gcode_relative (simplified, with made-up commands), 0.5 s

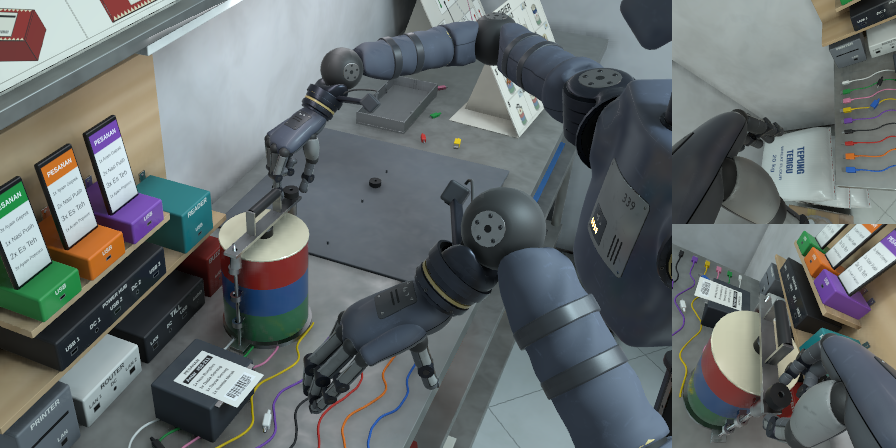R 534 -347 227, 7 11 -99, 83 55 12, 20, tips 15 22 125, 15 72 126, 6 43 72, -10 40 65, -22 40 58. L 475 270 374, 0 0 -100, -100 0 0, 96, tips 15 12 123, 21 -106 124, 4 -106 125, -13 -107 122, -28 -104 102. Base. Camera 575 861 973, -8 -82 -56, -100 9 2

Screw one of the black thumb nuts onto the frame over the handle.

T1 G91 G1 X0.3 Y-0.2 Z-0.4 A-6.1 B-3.4 C49.2 S14.1
T1 M100 (thumb) 0.2 6.1 0.0
T1 M100 (index) 0.2 -6.5 0.0
